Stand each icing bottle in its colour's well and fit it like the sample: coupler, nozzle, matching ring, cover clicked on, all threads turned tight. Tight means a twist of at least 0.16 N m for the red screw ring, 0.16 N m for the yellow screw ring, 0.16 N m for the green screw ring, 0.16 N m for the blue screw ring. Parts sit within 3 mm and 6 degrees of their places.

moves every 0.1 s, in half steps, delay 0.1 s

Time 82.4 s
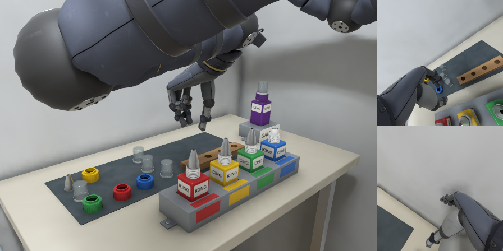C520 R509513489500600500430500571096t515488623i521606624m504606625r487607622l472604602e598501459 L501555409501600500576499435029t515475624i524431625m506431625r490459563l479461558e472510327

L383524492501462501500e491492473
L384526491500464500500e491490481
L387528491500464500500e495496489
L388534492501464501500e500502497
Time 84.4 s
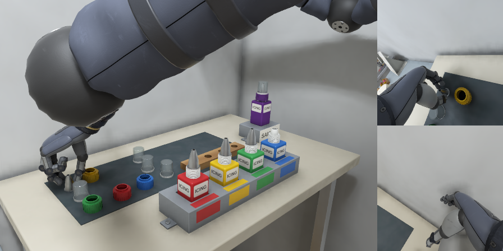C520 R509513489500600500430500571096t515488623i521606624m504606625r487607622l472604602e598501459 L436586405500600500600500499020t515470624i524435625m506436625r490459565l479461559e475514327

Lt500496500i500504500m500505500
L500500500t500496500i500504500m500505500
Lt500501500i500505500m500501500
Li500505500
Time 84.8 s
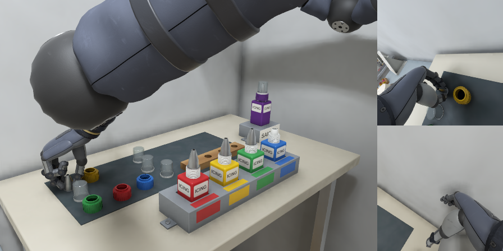C520 R509513489500600500430500571096t515488623i521606624m504606625r487607622l472604602e598501459 L436587405500600500600500499013t515468625i524439625m506441626r490459565l479461559e476515328

Lt501494498i499501499m500503498
Lt501488497i499501499m500505498r500500498l500499498
L501496499t501490497i499500499r500500497l501500497
L503480500t501491498i499503499
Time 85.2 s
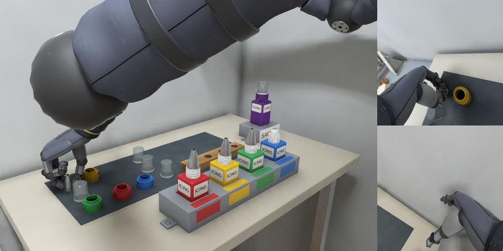C520 R509513489500600500430500571096t515488623i521606624m504606625r487607622l472604602e598501459 L436587405500600500600500499012t515467624i524440625m506441625r490459564l479461558e476515328

L510462502500502500500m500505498r500500497l501499497
L537440507500508500500i499505499r500500497l501500497e482478484
L566426512500512500500e481476482
L590430517500518500500t500491498m499506498r500500497l500500498e488484490
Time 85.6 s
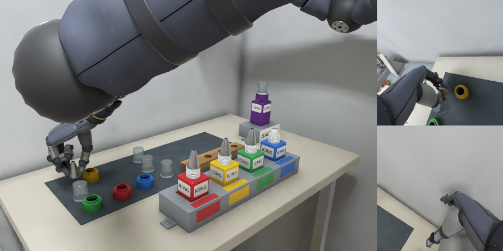C520 R509513489500600500430500571096t515488623i521606624m504606625r487607622l472604602e598501459 L442577406500600500600500495011t515467624i523440626m507441626r490459561l479461555e473513325

L606444519500522500500t500490497i500505498m499506497l500499498e496494498
L613454521500524500500t501488496m500507497r500499497e501498507
L615462523499526499500m500506497e506502519
L617468522499524499500l500499499e509504527
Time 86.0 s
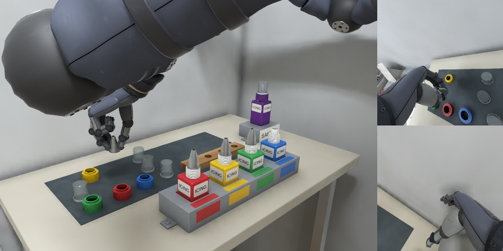C520 R509513489500600500430500571096t515488623i521606624m504606625r487607622l472604602e598501459 L464565410499600500598501479011t515466624i524440625m506441625r490459558l479460552e472511324

L617472522499524499500r499499499
L617476522499524499500
L620480522500524500500
L620482522500524500500t500489497r500499499l500499499e528510550
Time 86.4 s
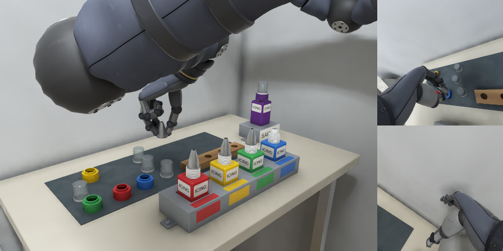C520 R509513489500600500430500571096t515488623i521606624m504606625r487607622l472604602e598501459 L490559415500600500592500461010t515466624i524440625m506441625r490458557l479459552e475512332

L620484522499524499500e531508556
L618486524500524497500e538508558
L620490522500524500500e543510558
L620492522500524500500e550510560
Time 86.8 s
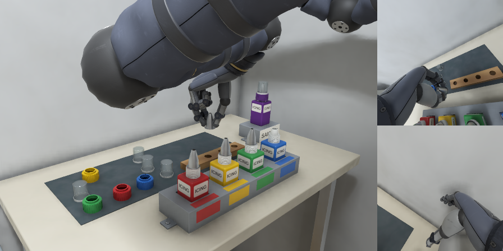C520 R509513489500600500430500571096t515488623i521606624m504606625r487607622l472604602e598501459 L516556420500600500584500445011t515466624i524440625m506441625r490457556l478458551e482515344

L618496521500524500500e555510558
L611500519500522500500e556510554
L598502517500518497500e555508547
L575506515500512497500
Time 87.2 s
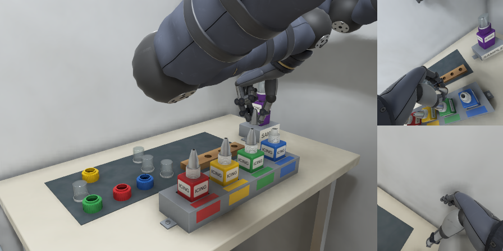C520 R509514489500600500430500571096t515488623i521606624m504606625r487607622l472604602e598501459 L541556424500600500573500432011t515466624i524440625m506441625r490457556l478458551e494517357

L551508510500506500500
L525508504
L510506502
L503504500
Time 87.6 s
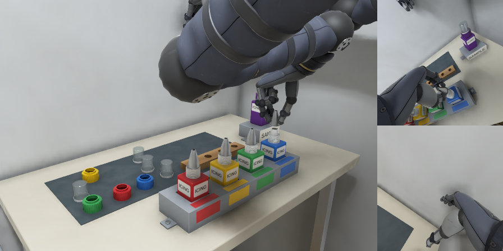C520 R509513489500600500430500571096t515488623i521606624m504606625r487607622l472604602e598501459 L551557426500600500570500429011t515466624i524440625m506441625r490457556l478458551e502518362

hold
hold
L500502497
L500504497
L500510497
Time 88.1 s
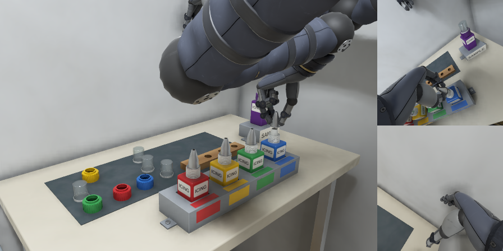C520 R509513489500600500430500571096t515488623i521606624m504606625r487607622l472604602e598501459 L551558426500600500570500429011t515466624i524440625m506441625r490457556l478458551e503519362

L499516499
L500518500
L500516500
L500512500
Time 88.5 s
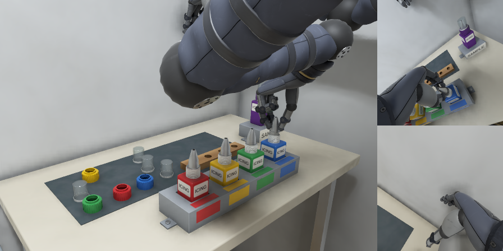C520 R509513489500600500430500571096t515488623i521606624m504606625r487607622l472604602e598501459 L551561426500600500570500429011t515466624i524440625m506441625r490457556l478458551e503520361

L500508500
L500504500
hold
hold
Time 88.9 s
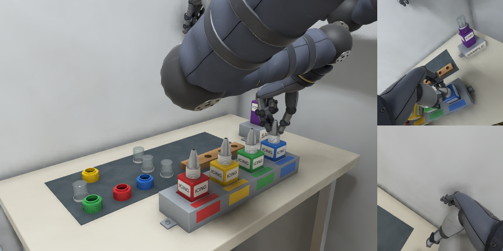C520 R509513489500600500430500571096t515488623i521606624m504606625r487607622l472604602e598501459 L551563426500600500570500429011t515466624i524440625m506441625r490457556l478458551e503521361

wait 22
Lt502489497i498506498
hold
Lt501494498i499503499m500503498
Lt499500500i501500500m500500501
L499498499t499501500i501498500m500498500
